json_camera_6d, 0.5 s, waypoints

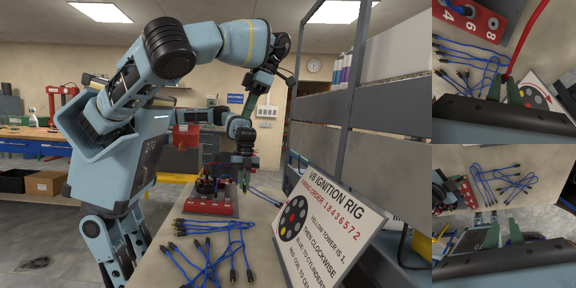R 88 -85 626, -36 92 14, 6 17 -98, 21. L 115 171 860, -4 100 -9, 99 5 12, 13. Base. Camera 455, 5 -99 -16
{"right": {"position": [0.088, -0.085, 0.626], "rotation": [0.931, 0.347, 0.116, 0.059, 0.169, -0.984], "gripper": 0.021}, "left": {"position": [0.115, 0.171, 0.860], "rotation": [-0.125, 0.081, 0.989, 0.991, 0.051, 0.121], "gripper": 0.013}, "base": [0.000, 0.000, 0.000]}

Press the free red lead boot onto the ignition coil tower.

{"right": {"position": [0.089, -0.085, 0.626], "rotation": [0.931, 0.347, 0.116, 0.059, 0.169, -0.984], "gripper": 0.021}, "left": {"position": [0.105, 0.087, 0.923], "rotation": [-0.094, -0.426, 0.900, 0.989, 0.064, 0.134], "gripper": 0.000}, "base": [0.000, 0.000, 0.000]}
